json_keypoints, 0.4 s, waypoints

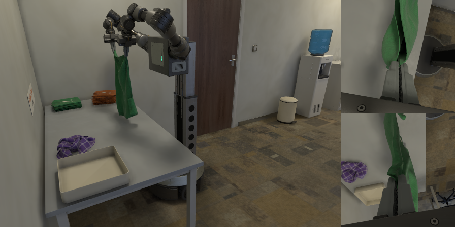R 424 -138 1291, 0 40 -92, -100 0 0, 3. L 424 142 1290, 0 -41 -91, -100 0 0, 2. Base. Camera 893 1627 1454, -44 -82 -36, -88 48 -2
{"right": {"points": [424.1, -186.0, 1401.3, 435.6, -137.7, 1291.5, 413.0, -137.7, 1291.4]}, "left": {"points": [423.6, 190.9, 1399.4, 412.9, 141.8, 1289.9, 434.8, 141.9, 1289.9]}, "base": [0.0, 0.0, 0.000]}

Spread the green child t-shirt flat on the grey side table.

{"right": {"points": [423.8, -186.2, 1401.7, 434.0, -137.8, 1291.9, 414.0, -137.8, 1291.8]}, "left": {"points": [423.5, 190.9, 1399.6, 412.8, 141.8, 1290.0, 434.9, 141.9, 1290.1]}}
